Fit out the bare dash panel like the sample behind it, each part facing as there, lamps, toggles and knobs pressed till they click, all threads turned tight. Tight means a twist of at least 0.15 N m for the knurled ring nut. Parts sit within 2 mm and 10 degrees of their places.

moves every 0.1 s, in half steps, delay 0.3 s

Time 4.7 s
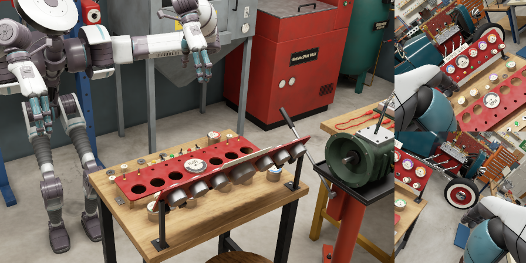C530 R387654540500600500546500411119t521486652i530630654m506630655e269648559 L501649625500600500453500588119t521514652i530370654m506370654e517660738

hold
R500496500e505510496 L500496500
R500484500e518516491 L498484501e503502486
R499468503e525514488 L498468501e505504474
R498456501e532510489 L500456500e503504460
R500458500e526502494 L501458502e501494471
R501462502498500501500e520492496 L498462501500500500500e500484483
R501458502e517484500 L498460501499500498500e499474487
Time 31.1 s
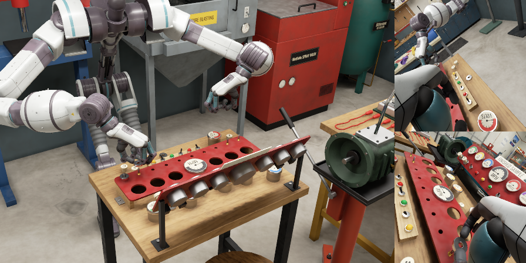C530 R454716568509600498596491474013t525534633i526579636m509556579e316682605 L530697636500600499589501546020t524470633i525413635m508445593e570685746

R500502500
R503504501501500502500
R503506501
R503508501503500501500
R500510500
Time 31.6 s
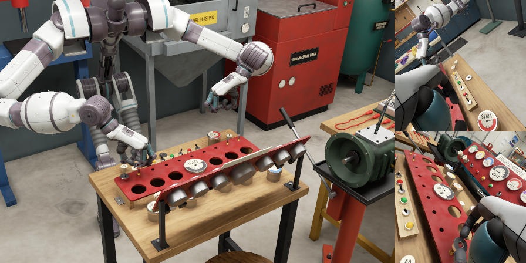C530 R454717568509600497596491474013t525534633i526579636m509556579e315683605 L530697636500600499589501546020t524470633i525413635m508445593e570685746

R500510500
R500510500
R501510502
R501510502
R500510500
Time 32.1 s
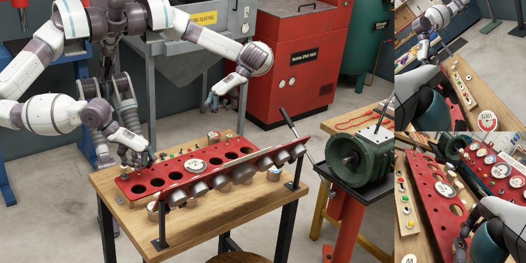C530 R454719568508600498596492474013t525534633i526579636m509556579e316684605 L530697636500600499589501546020t524470633i525413635m508445593e570685746

R500510500
R500510500
R500510500
R500510500
R500510500
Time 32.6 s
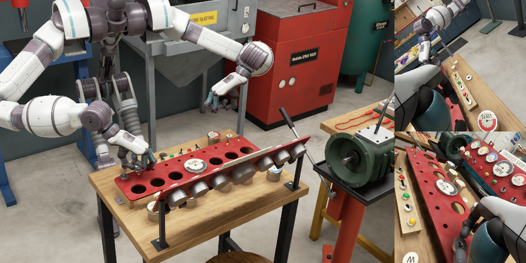C530 R454722569508600498596492474013t525534633i526579636m509556579e316685606 L530697636500600499589501546020t524470633i525413635m508445593e570685746

hold
R501504502
hold
hold
R500500500
hold
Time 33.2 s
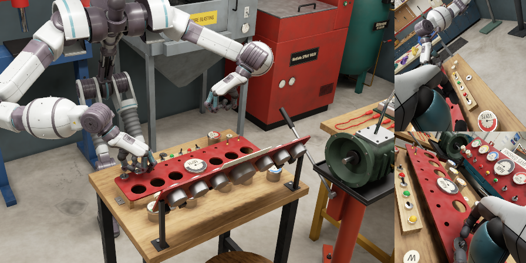C530 R454724568508600498596492474013t524534633i526580636m509556579e316685606 L530697636500600499589501546020t524470633i525413635m508445593e570685746

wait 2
R500502500t500505498i501494497 L480510493
R501500502t500501500i500499500 L457522485499500503500
R501480502t500499500i500501500 L429536474
R500456504501498502500 L415542470499500503500
R490430517500486504500t500498500i500502500m500500501 L404548465497500503500
R477418533500472506500t500495500i499506500m500499506 L402550466498500505500
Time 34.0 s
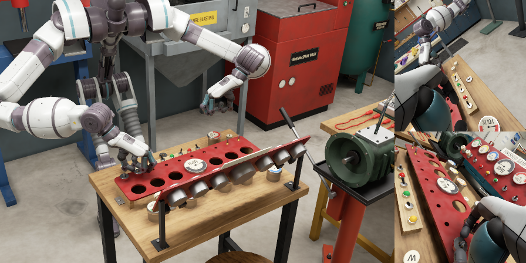C530 R454724569508600498596492474013t524534633i526580636m509556579e316685606 L525700633499600499589502546021t524470633i525413635m508445593e569687745

R470416542501466508500i499506499m500500507 L400552465498500505500
R468424543501466508500t500498500m500500507 L400552465497500503500
R474442536500472506500m500500507 L402554466495500504500
R480458525502478506500m500499506 L407554466495500504500
R491478514 L412556468497500503500
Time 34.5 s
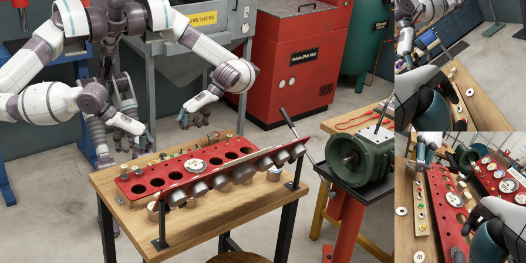C530 R449706576503600499600497492021t524529633i526586635m509555585e315678603 L500713624496600498589505546021t524470633i525413635m508445593e562698734

Rm500500502 L422554471497500503500e464536469
R500502500 L442548478
Rm500500501 L462536487497500503500
L483520494
hold
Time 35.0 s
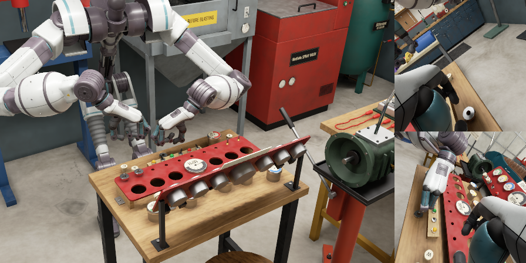C530 R446698580500600500600500505020t524530633i525587635m509554592e314674602 L477727616493600496589508546021t524470633i525413635m508445593e552709724

hold
hold
hold
L500502500
L500508500
L500512500501500497500
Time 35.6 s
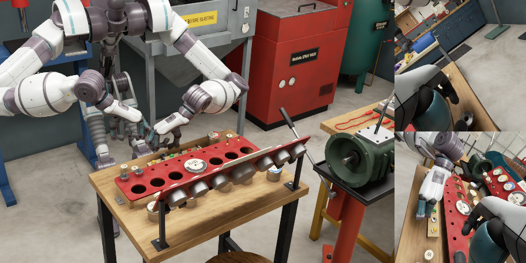C530 R446698580500600500600500504020t524530633i525587635m509554593e314674602 L474731615492600495589510545021t524470633i525413635m508445593e549712722

L500512500
L500510500
L501512502
L501512502
L500512500
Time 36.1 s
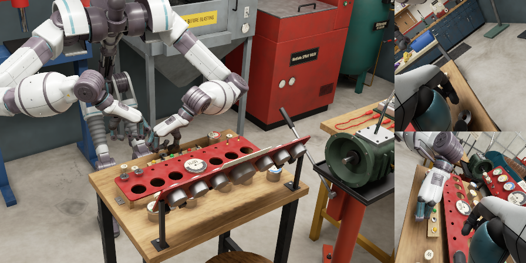C530 R446698580500600500600500504020t524530633i525587635m509554593e314674602 L474733615493600495589509545021t524470633i525413635m508445593e549713722

L499510498
L500512500
L500512500
L500510500
L500508500
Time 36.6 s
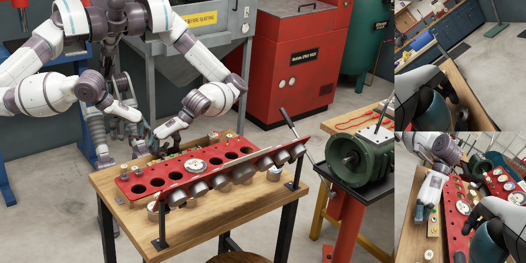C530 R446698580500600500600500504020t524530633i525587635m509554593e314674602 L474736615493600495589509546021t524470633i525413635m508445593e548714724

L500510500
L500510500
L500510500
L500500500
hold
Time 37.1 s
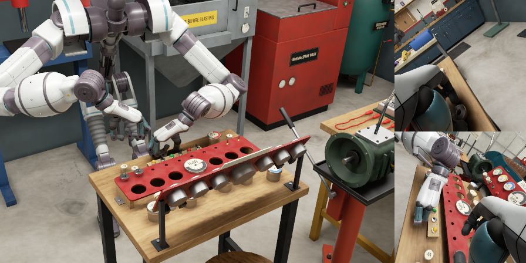C530 R446698580500600500600500504020t524530633i525587635m509554593e314674602 L474738615493600495589508546020t524470633i525413635m508445593e548715724

hold
hold
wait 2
L500498500
L500496500
L500496500
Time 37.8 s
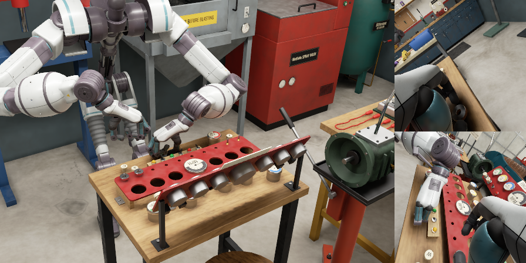C530 R446698580500600500600500504020t524530633i525587635m509554593e314674602 L474738615493600495589508546020t524470633i525413635m508445593e548715724

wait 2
Lt500498500i500502500
Lt500495500i500505500
hold
Li500505500
Li500505500
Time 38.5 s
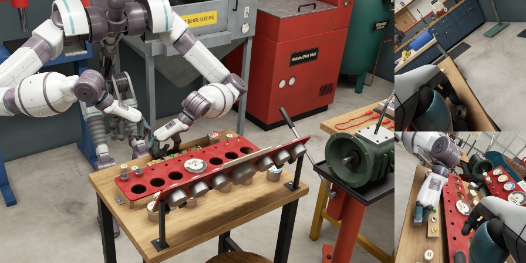C530 R446698580500600500600500504020t524530633i525587635m509554593e314674602 L474738615493600495589509546019t524469633i525414635m508445593e548715724

Lt500499500i501505500
Lt500502500i500501500
L500500500t501499499i501502499m500500499
Lm500500497
L500498500t500496499i500504498m500501496
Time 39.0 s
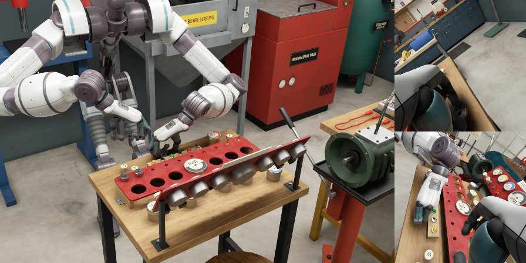C530 R446698580500600500600500504020t524530633i525587635m509554593e314674602 L474738615493600495589509546012t524466634i526421636m508445593e548715724

L500494500i500505498m500500496
L500476500t500496499i501506498m500500496
L503454501500502500500t500495498m500500496
L522434502500506500500t500494497i501507497m500500496
L546426503500510500500t501493497i501508497m500500497
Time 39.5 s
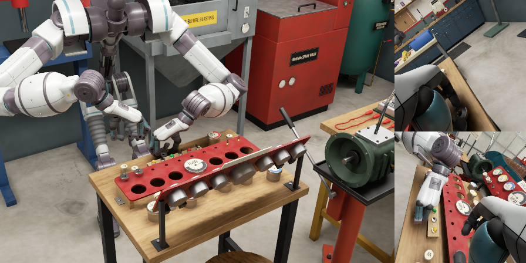C530 R446698580500600500600500504020t524530633i525587635m509554593e314674602 L474736615493600495589509545012t524466634i526421635m508446587e548714724

L573434505500514500500m500499497
L594448508502518499500t501492497i502509496m500499497
L605466510502522499500
L609474508502524499500
L609484508502524499500t500491496m500500498
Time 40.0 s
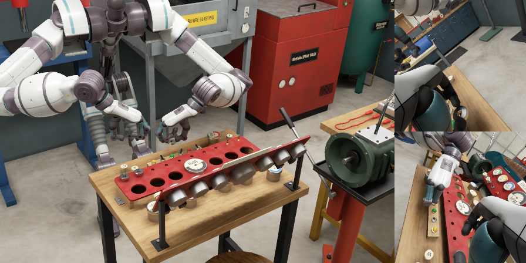C530 R446698580500600500600500504020t524530633i525587635m509554593e314674602 L487720616493600496593508536012t524466634i526421636m508445582e555705722

L611486507502524499500
L611494509502524499500
L611496509502522499500
L605502510502522499500
L594506508502520499500
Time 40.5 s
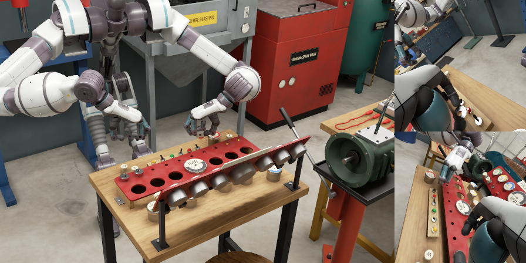C530 R446698580500600500600500504020t524530633i525587635m509554593e314674602 L512715619492600497598509518012t524466634i527421636m508445579e559698724

L571510506501516497500
L549514504501510497500e507484497
L525512503
hold
hold
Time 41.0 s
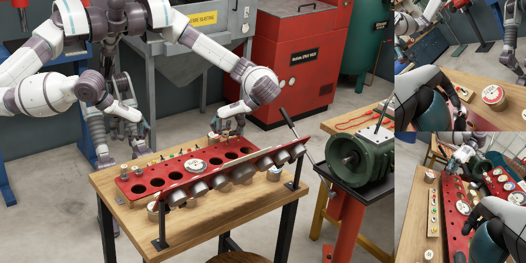C530 R446698580500600500600500504020t524530633i525587635m509554593e314674602 L535716621491600499600509501012t524466634i527421636m508445579e562693723

hold
hold
Le512478504
Le523456510
Le529442512
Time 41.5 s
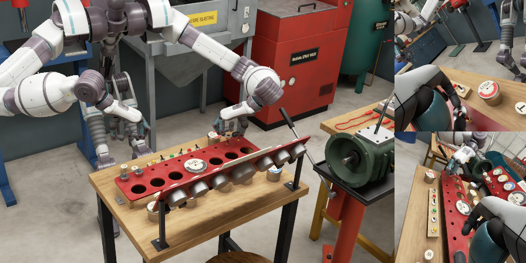C530 R446698580500600500600500504020t524530633i525587635m509554593e314674602 L537717621491600499600509500012t524466634i527421636m508445579e563691723

Le526444511
Le525444509
Le523446508
Lt502491497i501510496e520446507
Le517446504
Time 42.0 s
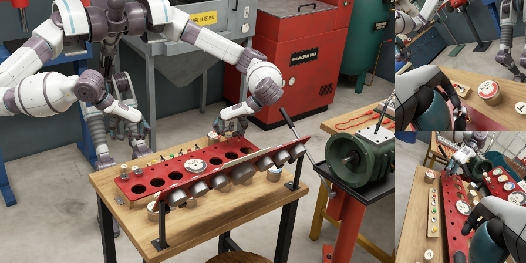C530 R446698580500600500600500504020t524530633i525587635m509554593e314674602 L537717621492600500600508500012t524466634i527421636m508445579e568681725

L503500501e515446505
Le513446501
Le512448502
Le511448500
Le508448499
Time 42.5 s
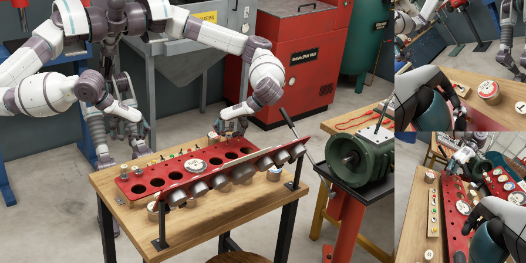C530 R446698580500600500600500504020t524530633i525587635m509554593e314674602 L537717621492600500600508500012t524466634i526421636m508445579e573665726

Le507448495
Le504458494
L501500502
hold
hold
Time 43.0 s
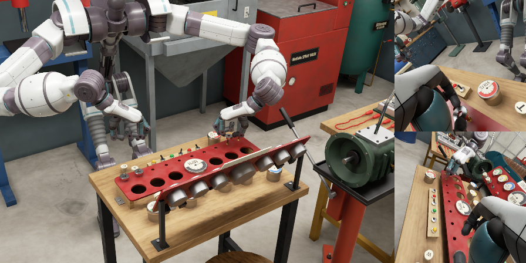C530 R446698580500600500600500504020t524530633i525587635m509554593e314674602 L537717621492600499600508500012t524466634i526421636m508445579e575654726

hold
L498500501
L496502500501500497500
L494506500
L496508501502500499500
L498510501
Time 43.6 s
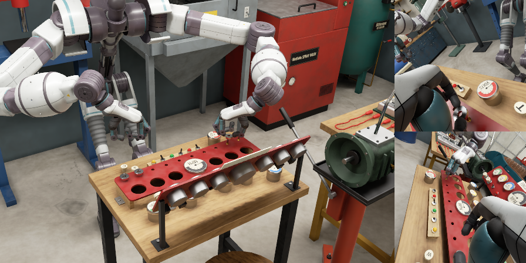C530 R446698580500600500600500504020t524530633i525587635m509554593e314674602 L537717621492600499600508500012t524466634i526421636m508445579e575651726

L500510500
L500510500
L500510500
L500510500
L500510500
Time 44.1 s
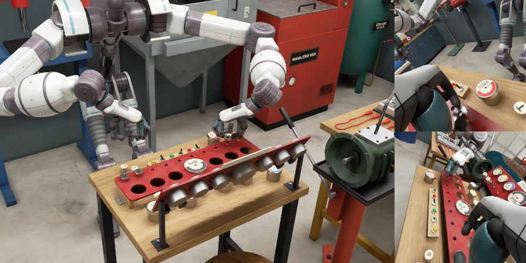C530 R446698580500600500600500504020t524530633i525587635m509554593e314674602 L536719621492600500600508500012t524466634i526421636m508445579e575652725

L500510500
L500510500
L500510500
L500510500
L500508500
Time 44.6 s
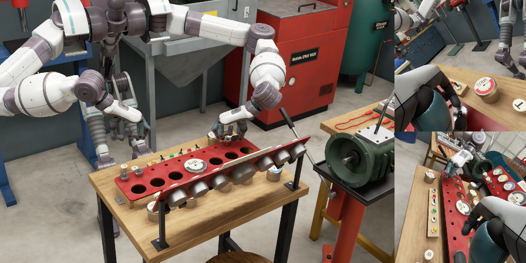C530 R446698580500600500600500504020t524530633i525587635m509554593e314674602 L536722621492600500600508500012t524466634i526421636m508445579e575653725

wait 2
Rt500503500i500497500 Lt500495498i501505498
Rt500502500i500499500 Lt500499500i500501500
Rt500504499i500497499m500500498 Lt500501500i500499500
Rt500501500i500498500m500501500
Ri500498500m500501500 Lt500502500i500498500
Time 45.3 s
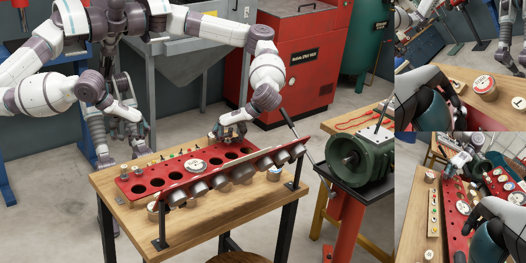C530 R446698580500600500600500504017t524532633i525585635m509554593e314674602 L536723621492600500600508500013t524466634i526421636m508445579e575654725

Rt500498501i500500501m500500501 Lt500502500i500498500
Rt500500499i500499500 Lt500506501i499495500
Rt500501500i500500501 Lt500505500i499493500m500501506
L500500500t500502499i499495499m500502509
Lt500499499m500501509
L500490500m500500507
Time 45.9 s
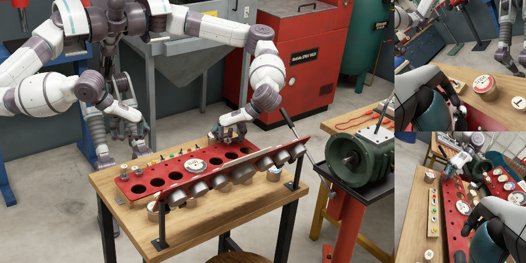C530 R446698580500600500600500504016t524532633i526583635m509555593e314674602 L536724621492600500600508500017t524469634i526418636m508445579e575655725

L500470500t500499500m500499505e503482501
L493456499500492500500t500499500
L478458500500476500500
L462476502501456502500
L451494500499440503500e513490566
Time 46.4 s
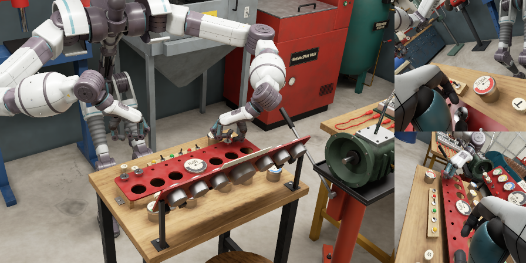C530 R446698580500600500600500504015t524533633i526583636m509555593e314674602 L536721621492600500600508500021t524471633i525413635m508446591e575653725

L442508501497430503500e513490575
L440512500496424501500e510486567
L442514500494428502500e507478555
L448514499494440502500e506476541
L455512501495448504500e503476523
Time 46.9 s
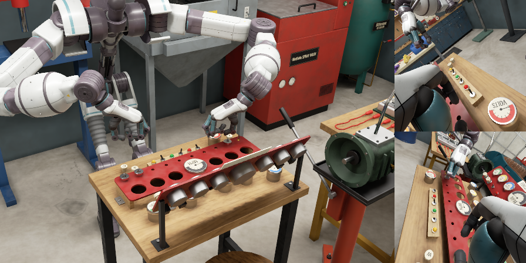C530 R446698580500600500600500504015t524533633i526583636m509555593e314674602 L525717621493600497589508546021t524470633i525413635m508445592e578649740

L460514501497454503500e501488514
L462522502496458501500e500496506
L468520502496466501500e501500502
L481512501e500504500
L496504500498494501500
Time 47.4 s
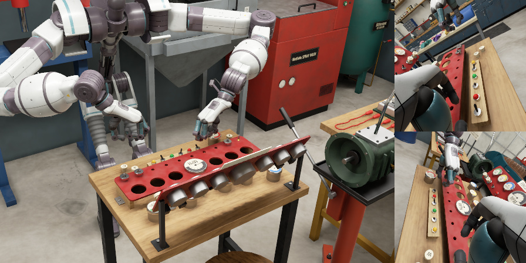C530 R446698580500600500600500504015t524533633i526583636m509555593e314674602 L513720620494600492556510582021t524470633i525413635m508445592e579644745

L502500499
hold
hold
hold
L500502500t500497500i500503500
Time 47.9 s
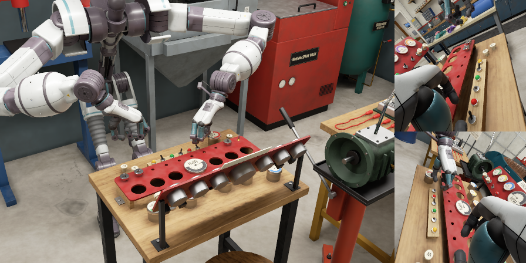C530 R446698580500600500600500504015t524533633i526583636m509554593e314674602 L510723620495599489545512588021t524470633i525413635m508445592e579645745

L498506501t500499500i500502500
L496510501t500497499i501504499m500500498
L494510502499500498500t500499500i500502500m500500501
L494510502i500502500m500500501
L494510502t500497499i500504499m500500498
L494510502t500499500i500499500m500500501
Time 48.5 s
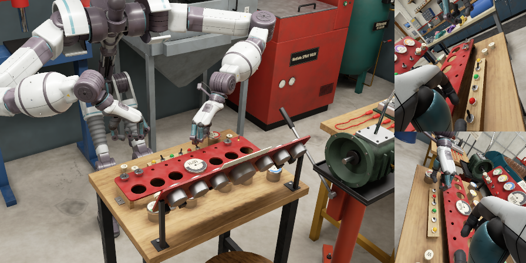C530 R446698580500600500600500504015t524533633i526583636m509555593e314674602 L509724621495599489546512588016t524468633i526417635m508445592e579646745

L494510502i500499500m500500501
L494510502
L496512501
L498510501500498500500
L500510500
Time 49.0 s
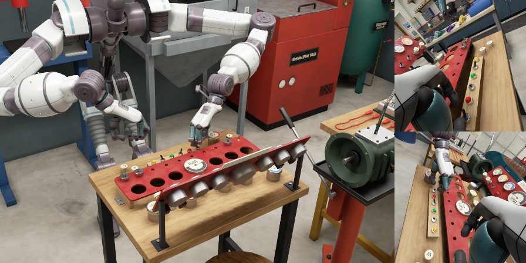C530 R446698580500600500600500504015t524533633i526583636m509555593e314674602 L508727621496599489546512588014t524466633i526417635m508446593e579647745

L500510500
L500512500
L500512500
L500510500
L500510500
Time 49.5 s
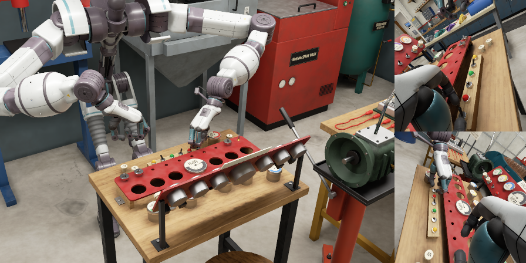C530 R446698580500600500600500504015t524533633i526583636m509555593e314674602 L508730621496599489545512589015t524467633i526417635m508446593e579649744

L502510499
L502510499
L500510500
L500510500
L500500500
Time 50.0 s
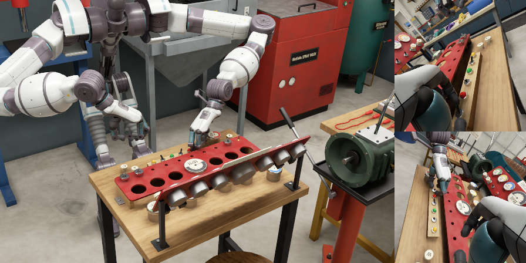C530 R446698580500600500600500504015t524533633i526583636m509554593e314674602 L508732621496599489545512589015t524467633i526417635m508446593e579650744

hold
hold
hold
hold
hold
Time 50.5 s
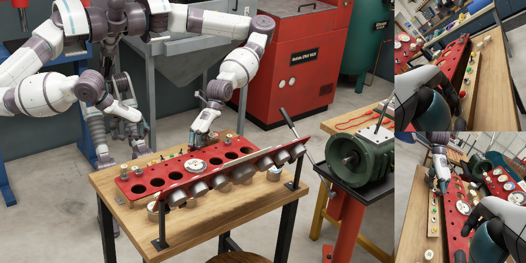C530 R446698580500600500600500504015t524533633i526583636m509554593e314674602 L508733621496599489545512589015t524467633i526417635m508445593e579650744

L500496500
L500494500
hold
L500498500
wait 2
Lt500498500i500501500
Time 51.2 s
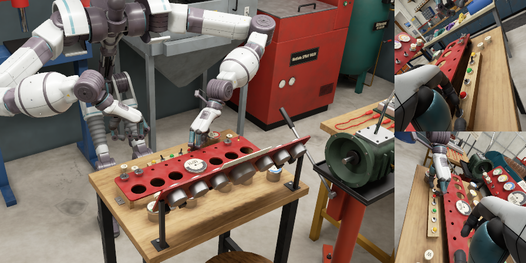C530 R446698580500600500600500504015t524533633i526583636m509554593e314674602 L508732621496599489545512589015t524467633i526417635m508446593e579650744

Lt500495500i501504500
hold
Li500504500
Li500504500
Lt500499500i500504500
Lt500498500i501504500
Lt500497500i501504500
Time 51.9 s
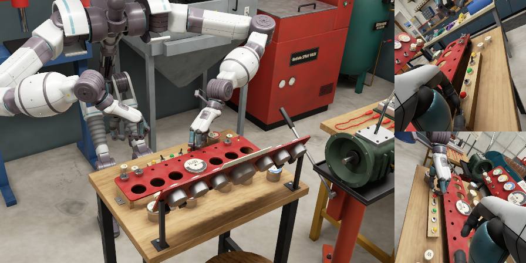C530 R446698580500600500600500504015t524533633i526583636m509554593e314674602 L508732621496599489545512589007t524462633i526422635m508446593e579650744

Lt500496500i501504500
Lt500496500i500504500
Lt500499499i500502499m500500499
Lt500496497i500505497m500500496
Lt501493496i501507496
